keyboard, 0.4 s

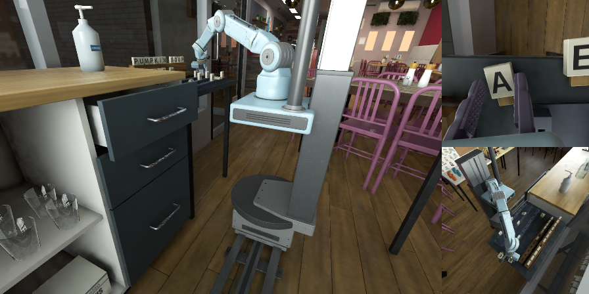R -122 157 1611, 10 91 41, 97 0 -22, 37. Base. Camera 982, 1 42 91, 100 -3 0

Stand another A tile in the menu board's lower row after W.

> a1 f8 x13
